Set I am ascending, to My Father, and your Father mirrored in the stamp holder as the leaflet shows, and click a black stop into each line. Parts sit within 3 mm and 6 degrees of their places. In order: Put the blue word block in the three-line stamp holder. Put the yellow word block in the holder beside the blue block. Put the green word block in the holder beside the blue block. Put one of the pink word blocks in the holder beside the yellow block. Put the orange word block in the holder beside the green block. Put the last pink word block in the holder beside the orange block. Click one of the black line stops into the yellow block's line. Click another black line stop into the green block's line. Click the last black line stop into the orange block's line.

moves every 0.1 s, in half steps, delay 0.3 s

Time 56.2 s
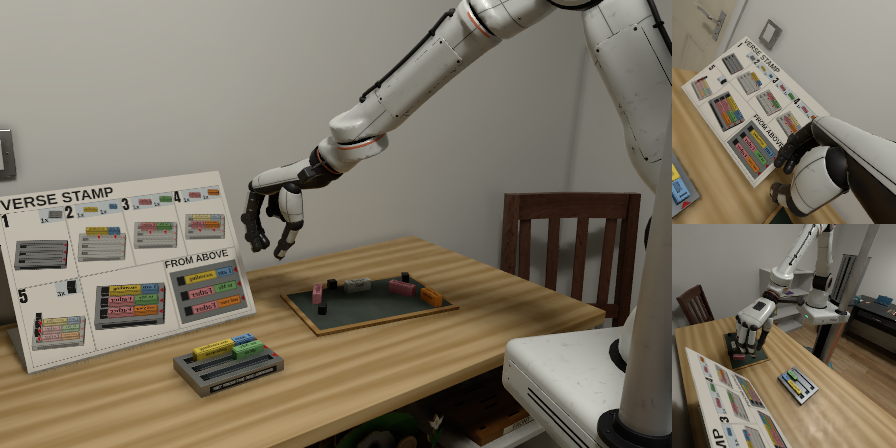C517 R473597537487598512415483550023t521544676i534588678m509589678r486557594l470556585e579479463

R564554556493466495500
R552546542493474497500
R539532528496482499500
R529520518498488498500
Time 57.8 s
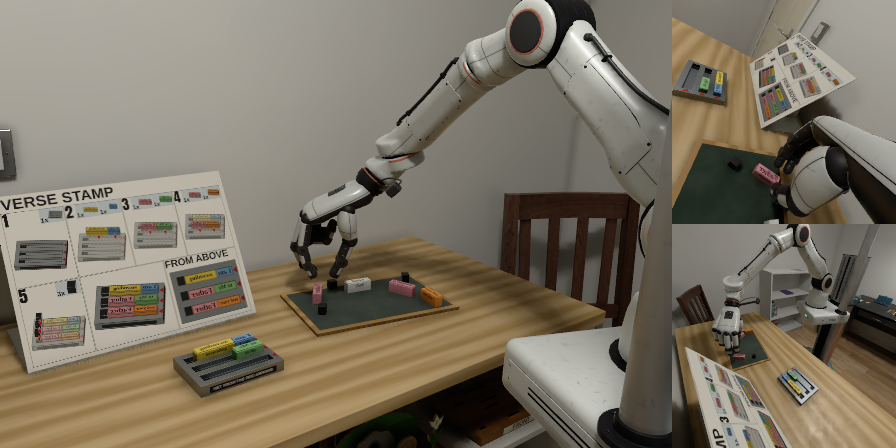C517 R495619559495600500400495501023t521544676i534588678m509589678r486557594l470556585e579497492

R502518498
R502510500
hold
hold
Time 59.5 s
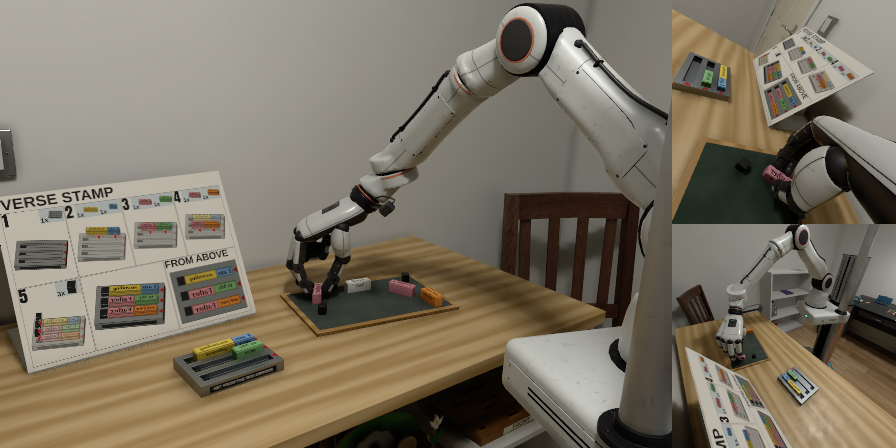C517 R493626557494600500400494501013t521549676i533583678m509583677r486557588l470557579e576500493

R502480500
R503466497t501517495i499491497m500492497r500501497l500501497
R503456497t501516495i499492497
R489444486502508502500t501515496i499493498m499493497r500502498l500501498
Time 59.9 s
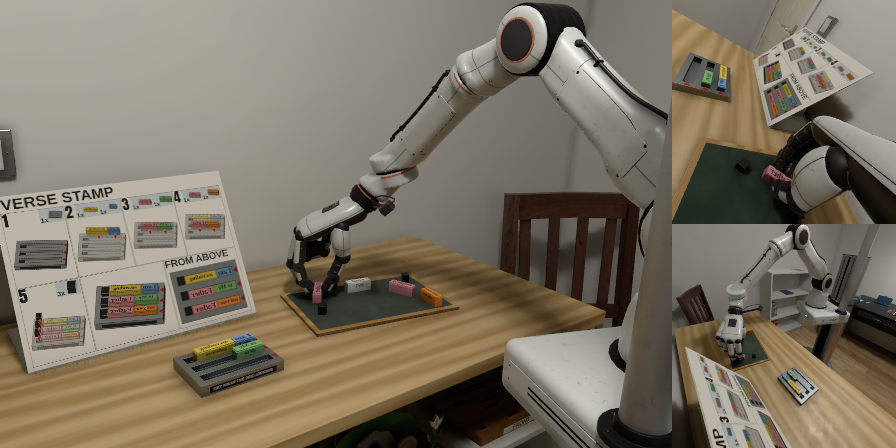C517 R493626557494600500400494501013t521549676i534583678m509583678r486558583l470558575e576500493

R466430467505520505500t501514496i499494498m499494497
R444424443508530508500t501513496r499502499
R432424425508536510500t501512497i499495498
R428434414506538509500m500495498
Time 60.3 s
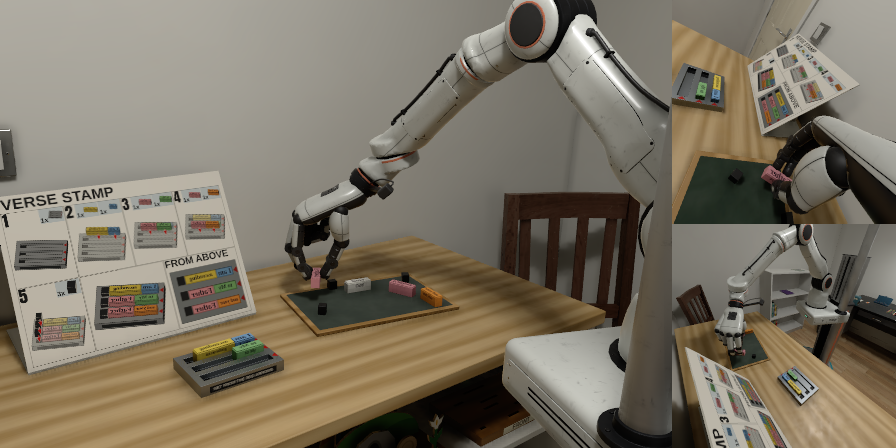C517 R491615555493600502400493506013t521549676i534583678m509583678r486560580l469559572e578495489

R425444404504538509500
R428460397500538510500
R437476393498536511500
R447496389496534509500
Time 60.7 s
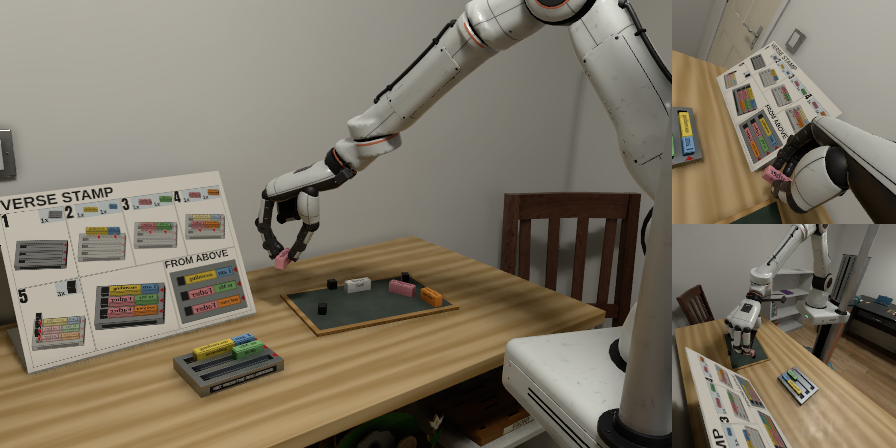C517 R476600540488599509406486532013t521549676i534583678m509583678r485561580l469559572e578483472

R459516388495532503500t500511497
R467536388496530501500
R474550391498526498500t501510497
R480554402499524496500
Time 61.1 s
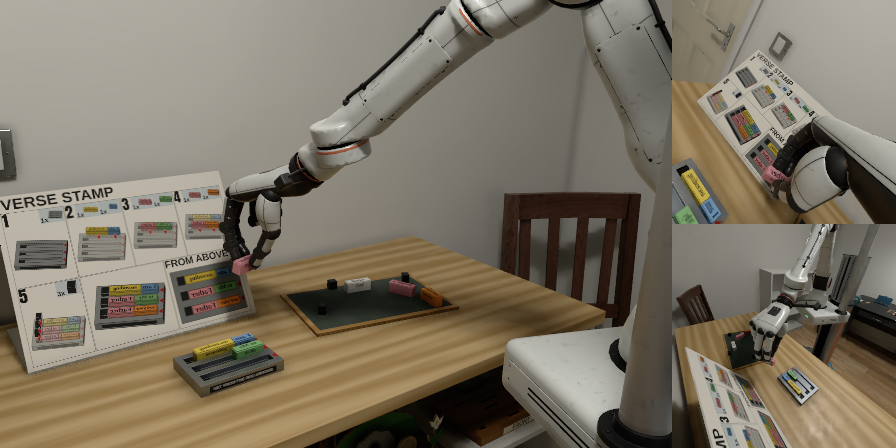C517 R462597517484598511420481557013t521549676i534583678m509584678r485561580l469559572e575478457

R486554417501520496500
R491550432503516497500
R496544446502514498500t501511497
R498534464502510498500
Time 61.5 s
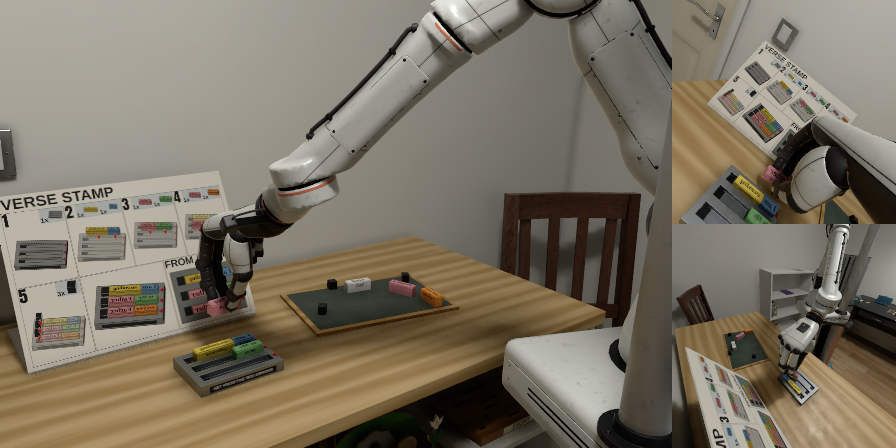C517 R456609493489598514435482574014t521549676i534583678m509583678r485561580l469559572e564482446

R499524478500506498500
R499514486500502498500
R501506496
hold
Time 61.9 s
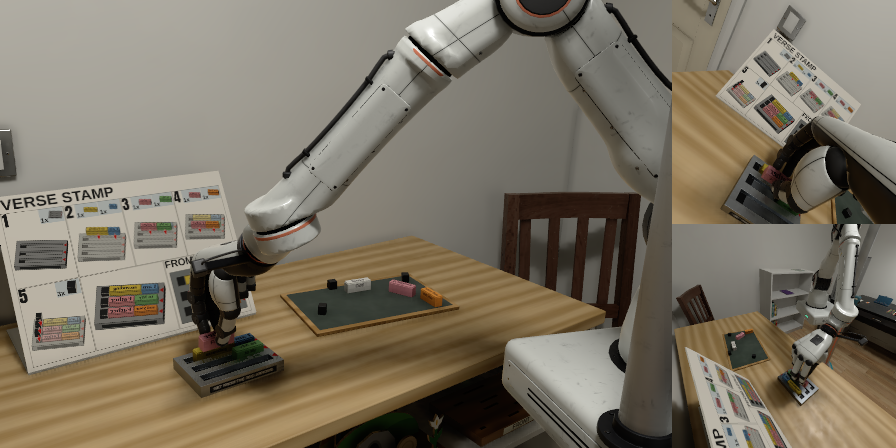C517 R455617484491598516441482578014t521549676i534583678m509583678r485561580l469559572e558486442

R502498500
hold
hold
hold
hold
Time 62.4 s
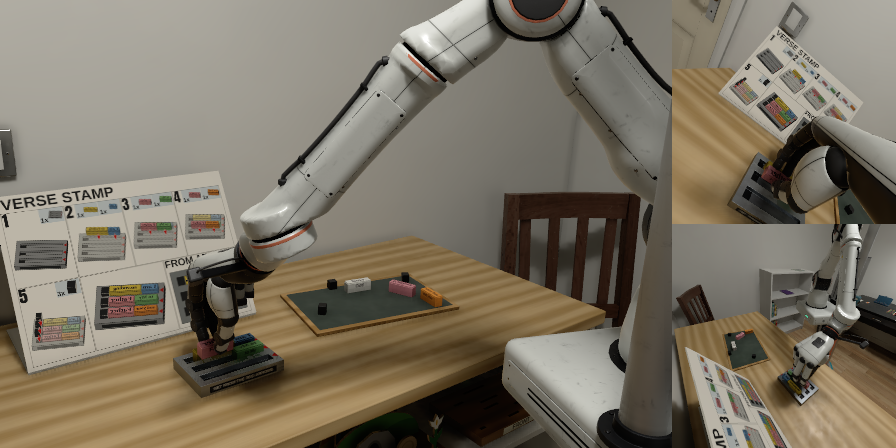C517 R455619483492598516441483579014t521549676i534583678m509583678r485561580l469559572e557487441

hold
R502498502
R502498502500502500500
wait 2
R504510501506498509500
R508522500510498516500
R510524498512500516500
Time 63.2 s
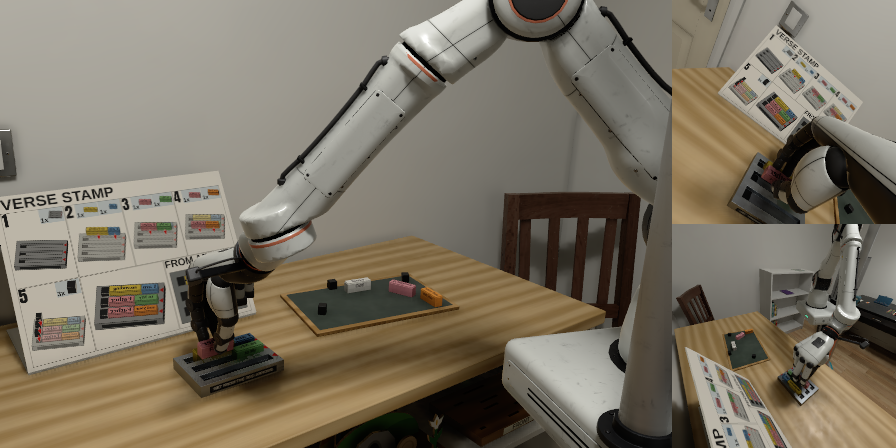C517 R455619483492598516441483579014t521549676i534583678m509583678r485561580l469559572e557487441

R507516496511500512500
R505510497508500507500
R505506497
R505502497500500498500
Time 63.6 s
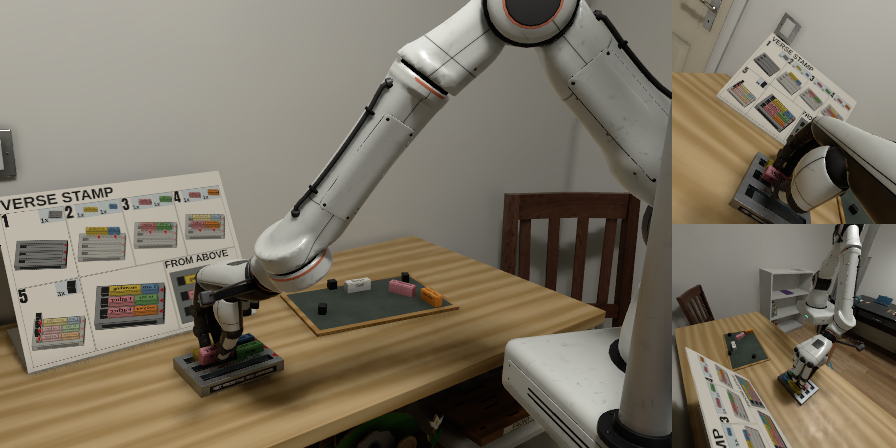C517 R455623484483596523443472577014t521549676i534583678m509583678r485561580l469559572e555489441

R505500497495500497500
R503498503488500492500
R498498509482500485500
R498500509482500485500
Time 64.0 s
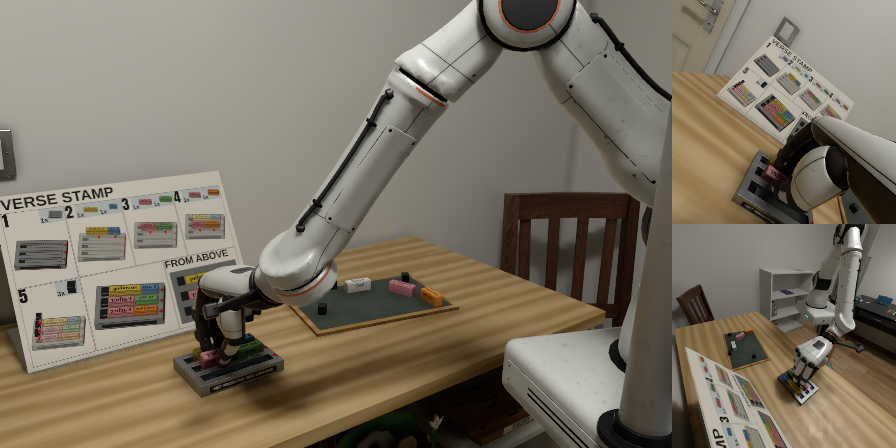C517 R456624483482595524443470577014t521549676i534583678m509583678r485561580l469559572e553490440

R497498507488500490500
R501498506493500495500
R505498505
R505498503498500500500
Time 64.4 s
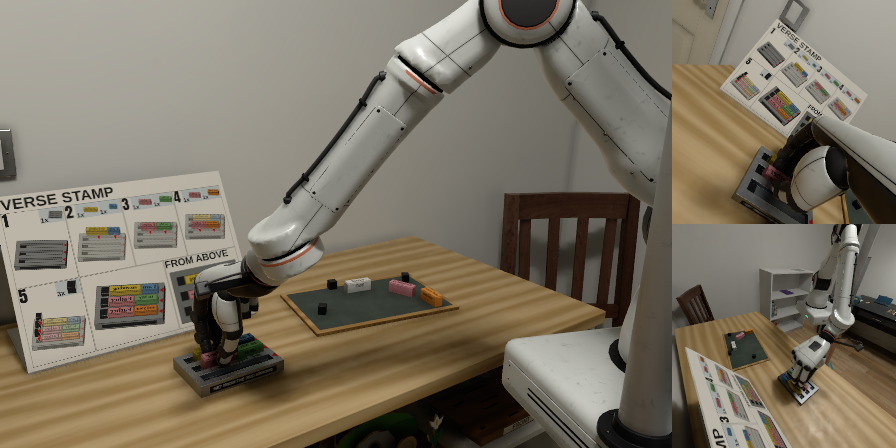C517 R456625484491599513441484579014t521549676i534583678m509583678r485561580l469559572e555489442

Rt500512496
hold
hold
Rt500506498i499497499m500498499
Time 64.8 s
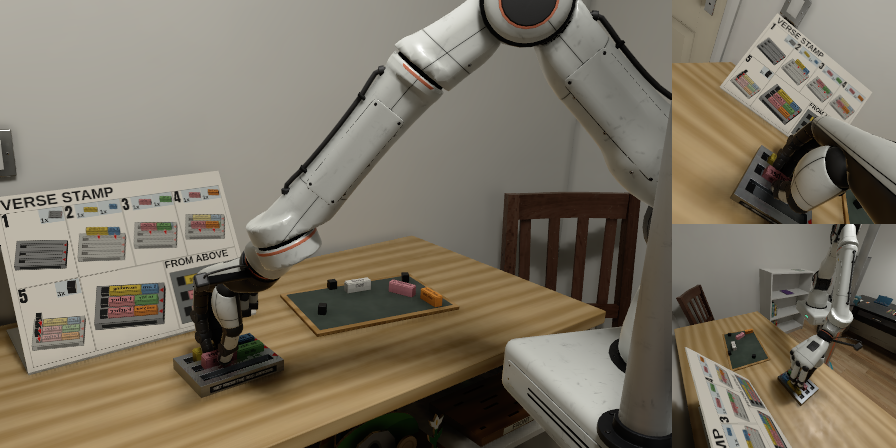C517 R456624484492599510441487580013t521549676i534583678m509583678r485561580l469559572e555489444

R502500502t500500501i500499500m500499500
Rt500499500i500501500m500501500
Rt500499500i500502500m500502500
Rt500499499i500503500m500504500
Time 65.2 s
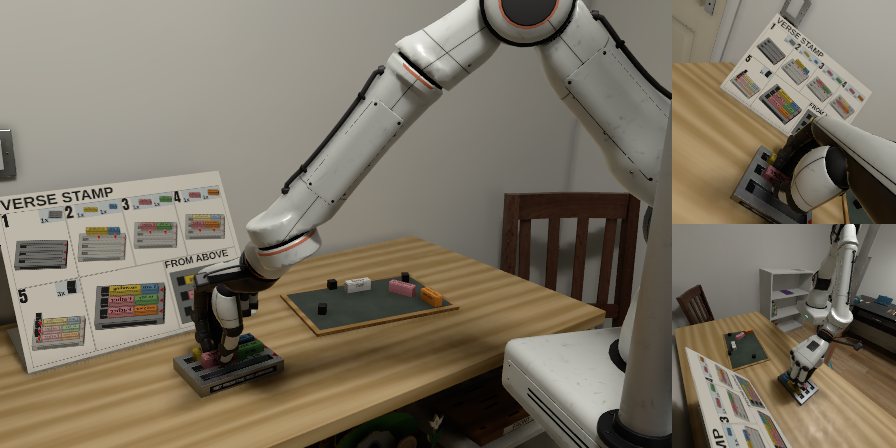C517 R456624484492599510441487580014t521548676i534583678m509583678r485561580l469559572e555489444

Rt500498499i500504500m500504500
Rt500498500i500504501m500505501
R500498502t500499500i501505500
Ri501505501m500505502
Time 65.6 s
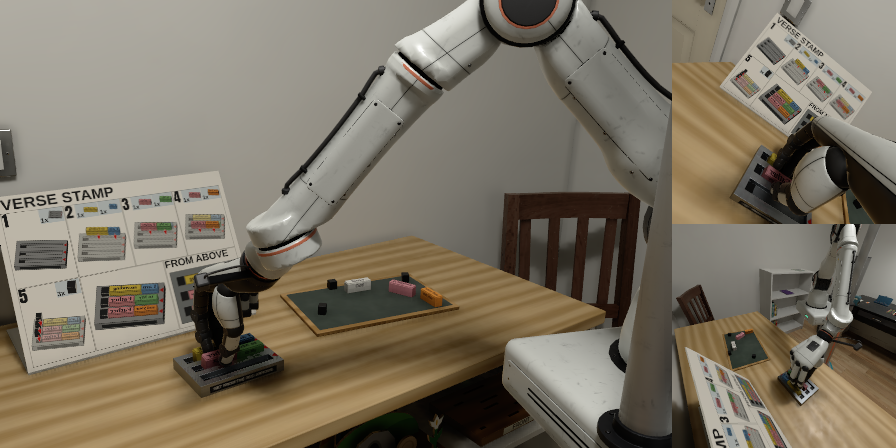C517 R456625484492599510441487580018t521545676i534584677m509584677r485561580l469559572e555489444

Rt500501500m500505502r501500500l499500500
R498498500
R498494500i501505501m500506502
R499488504499498504500
R502478508495496515500i501505501r499500500l501500500
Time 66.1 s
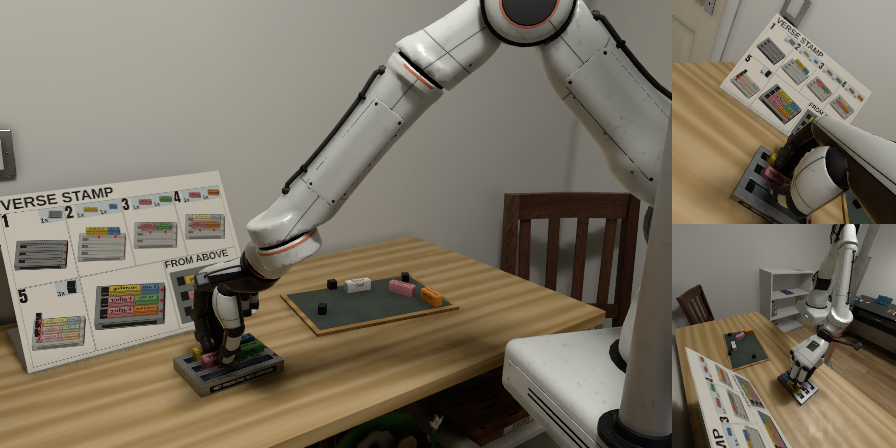C517 R456624484492599510441487580021t521544676i534586677m509586677r486561580l468559572e555489444

R503478512493498516500
R497486515i499499500m500499499r499499502l501500503
R489494517498500502500i499497500m500498499r500497509l502497507
R489500517r500499507l501498504
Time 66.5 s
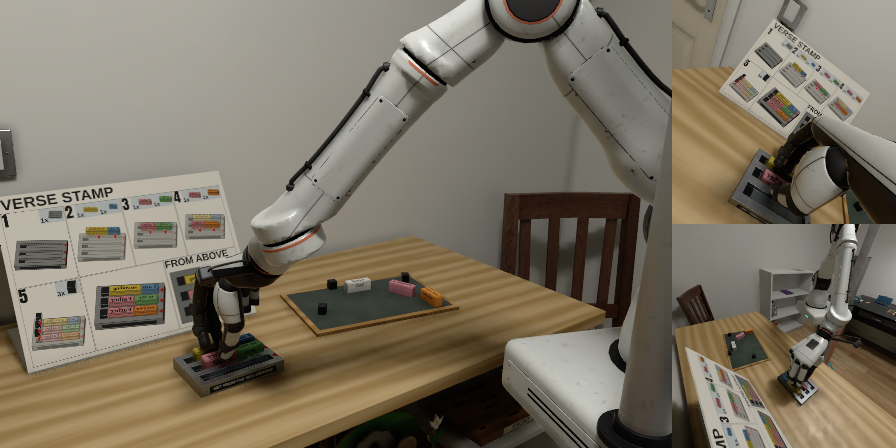C517 R456622485487599509441485579025t521545676i535591678m509591679r486561580l468559572e557487444

R493502514r500499503l501498506
R495504507m500499500r500500503l501499506
R498504502
Rr500500503
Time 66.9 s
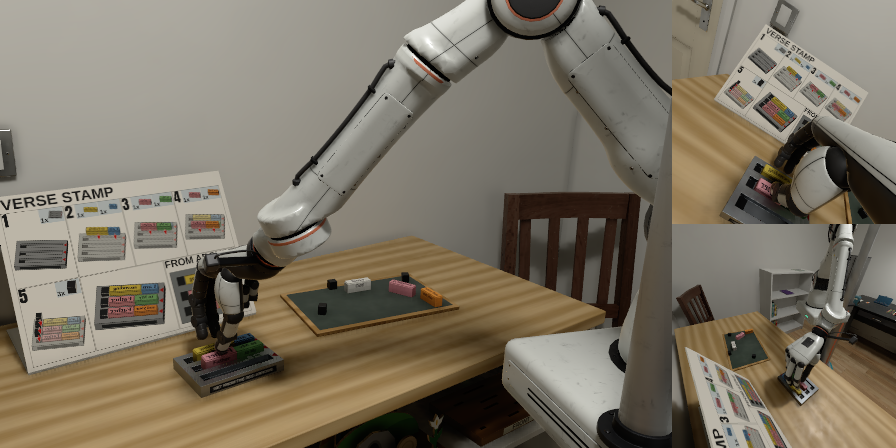C517 R454621488484598507441485579023t521545676i534589678m509590678r486558587l469557578e558487446

Rr500500503l500500502
Rt500499500
Rr500499502
R502492500t500499501l501500500
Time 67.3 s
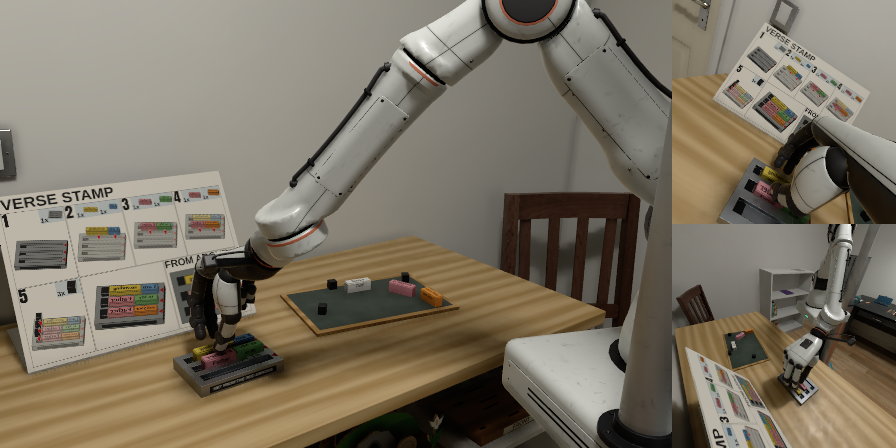C517 R453622490484598507441485580023t521545676i534588678m509589678r486558591l469556584e557488447

R502478500r500499501
R516458509499508504500
R541438528498522509500
R568434548496536511500
R590444564494548511500
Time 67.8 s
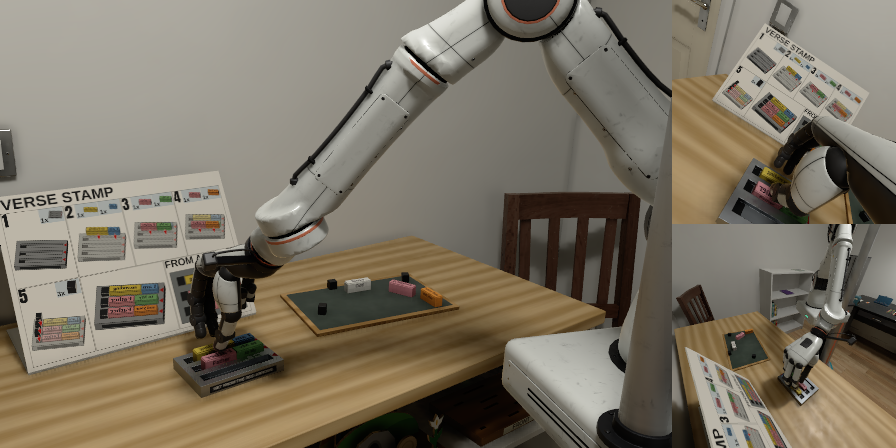C517 R453620490484598507441485580024t521544677i534588678m509589678r486557593l470556585e558487447

R604464571494556511500
R608480572494560510500
R613492573493562508500
R614500573491562506500
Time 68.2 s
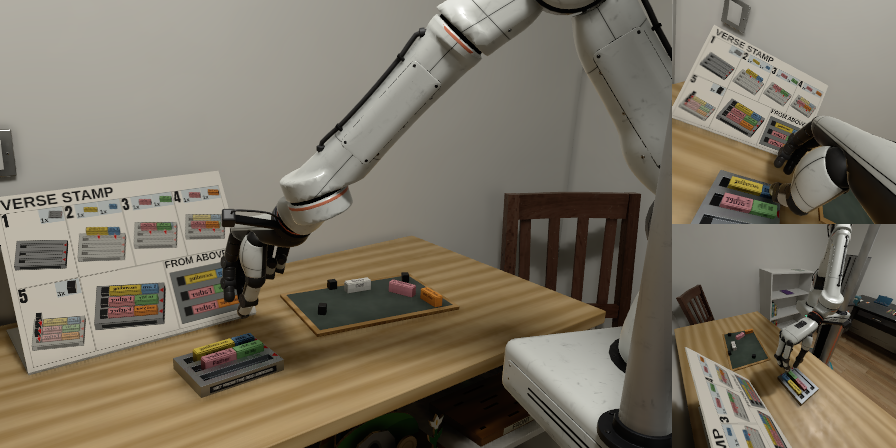C517 R466607499477597509465483592023t521544677i534588678m509589678r486557593l470556585e569479446

R612504571492560502500
R614506571492560500500
R614506569491558496500
R613506567490556492500
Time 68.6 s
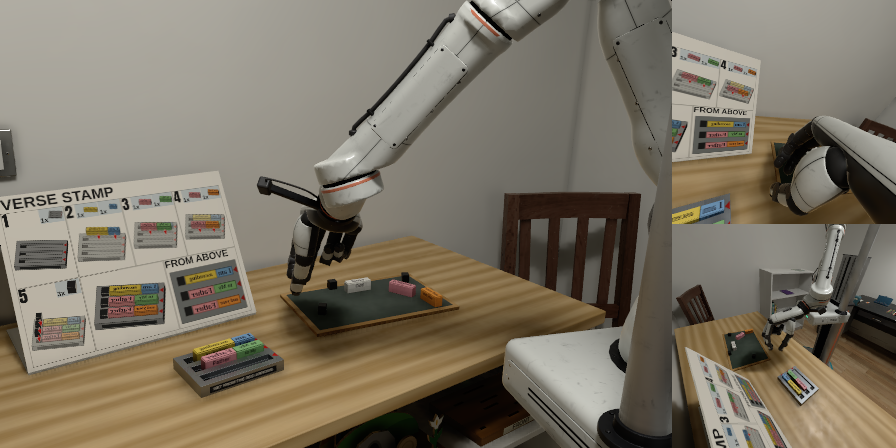C517 R489604515475596515510487599023t521544677i534588678m509589678r486557593l470556585e577475448

R613510567489556488500
R615516565488554484500
R608522560486550483500
R598526554486544483500
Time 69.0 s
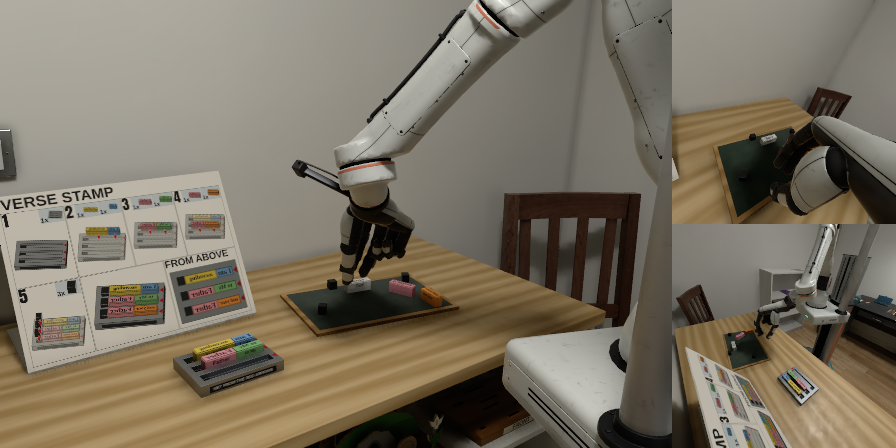C517 R514606529483597517550494586023t521544677i534588678m509589678r486557593l470556585e580475452

R580526546489536486500
R563524535489528488500
R548522524492522490500
R532516515496514493500
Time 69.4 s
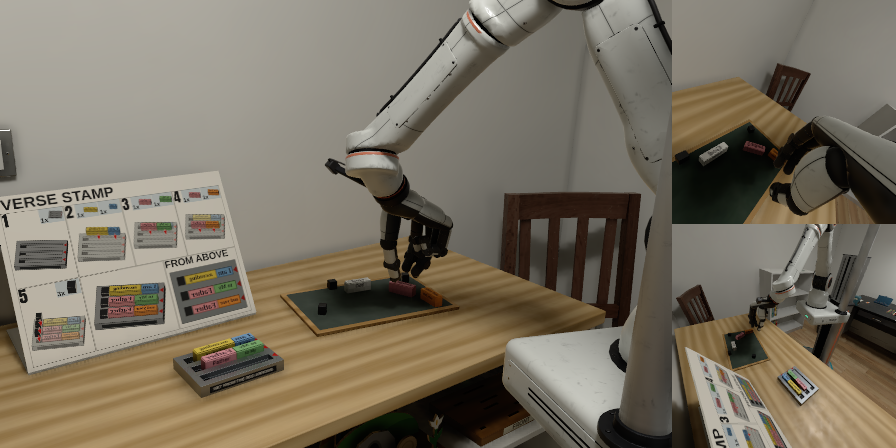C517 R538610542498600510578495563023t521544677i534588678m509589678r486557593l470556585e578479463

R520508508499508496500
R511502504
hold
R502498500500500500500
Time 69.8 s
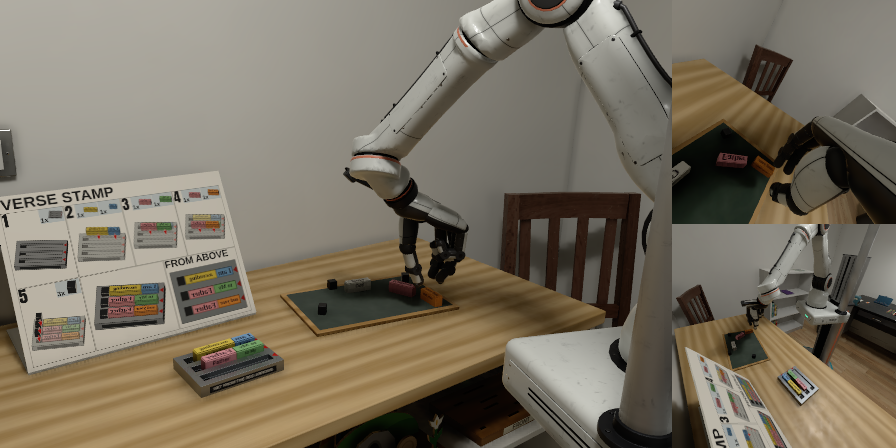C517 R549615547506600503587493549023t521544677i534588678m509589678r486557593l470556585e575484471

hold
hold
hold
hold
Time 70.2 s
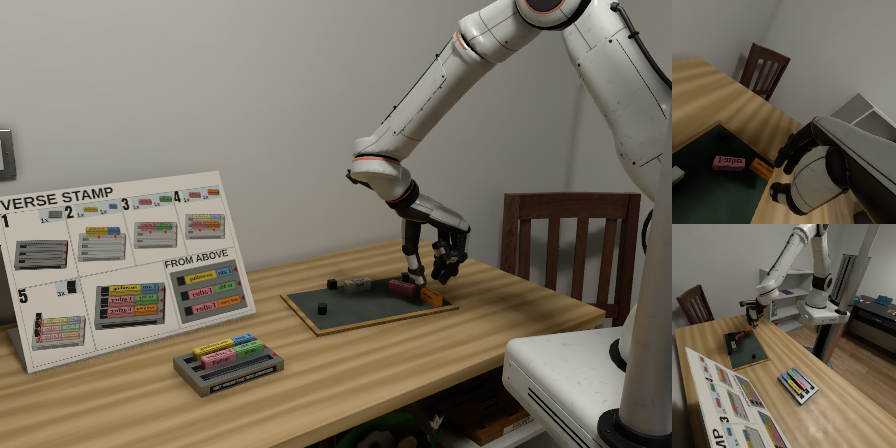C517 R550615548507600502587493548023t521544677i534588678m509589678r486557593l470556585e575484472

R508510519
R513522538
R513530540
R510528528
R507526513
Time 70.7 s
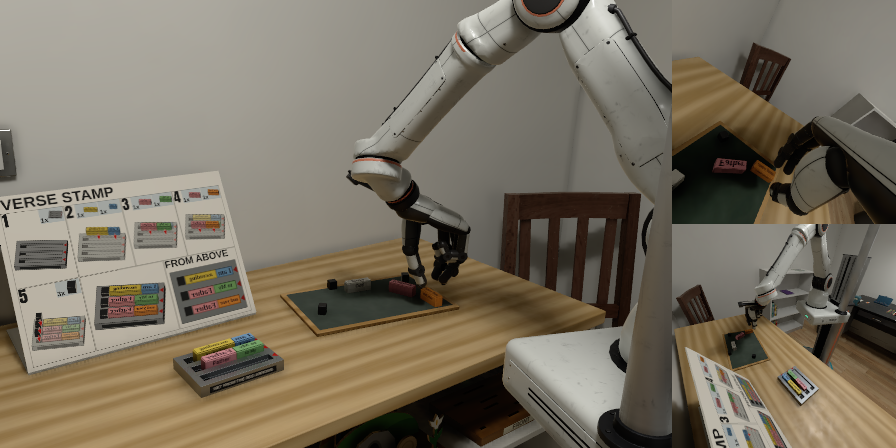C517 R551617551507600502587493548023t521544677i534588678m509589678r486557593l470556585e575485473

R503524503
R502518500
R502512500
hold
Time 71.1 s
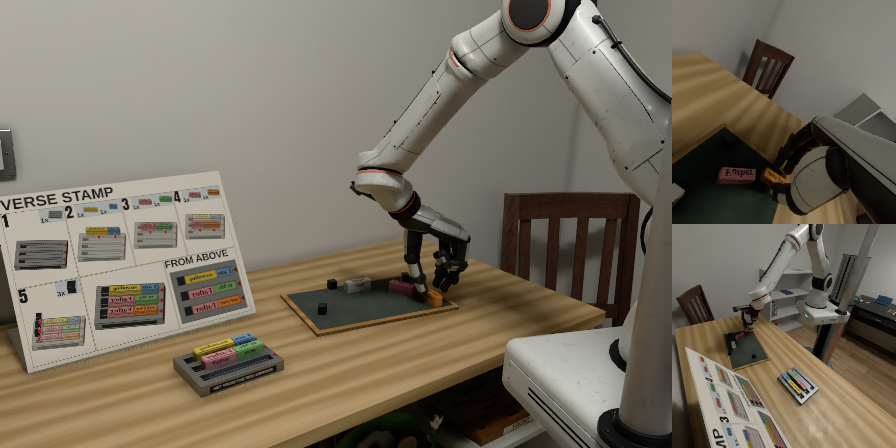C517 R552624556507600502587493548023t521544677i534588678m509589678r486557593l470556585e573490479

hold
Rt500505499i500497500m500498500
Rt500506499i500495500m500495500
Rt500505500i500495500
R503498497t501500500i500499500m500501500
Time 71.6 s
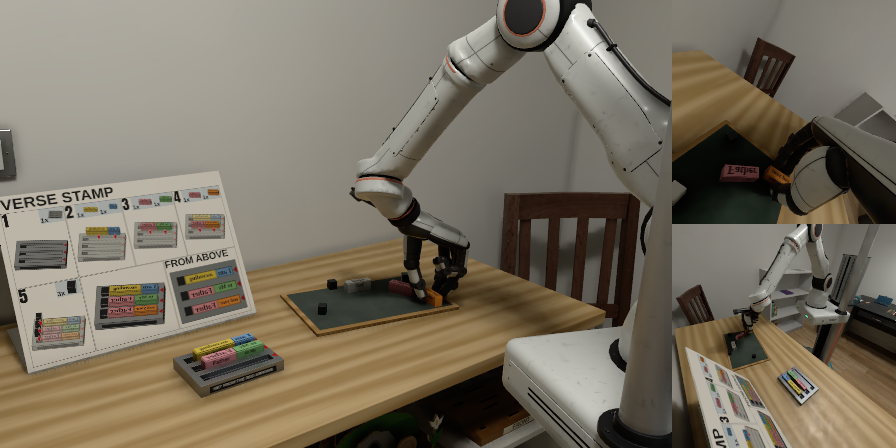C517 R552626556507600502587493548023t521544677i534588678m509589678r486557593l470556585e572491480

Rt501509497i499496498m500497498r500500498l500500498
Rt502518494i498492497m499493497r500500496l501500496
Rt502520493i498491496m499491496r500500496
Rt502521493i498489496m499490496r500500496l501501496
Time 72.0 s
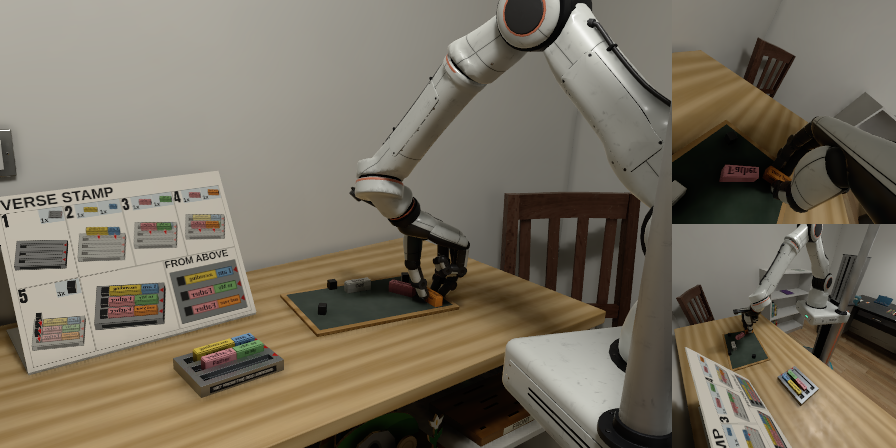C517 R552626556507600502587493548016t521548677i534585678m509586678r486557593l470556585e572491480

R502498500r500500496l501501496
Rt502523492i498488496m500490496r500501496
Rr500501496l500501497
Rt502522492i498489496r500501496l500501497
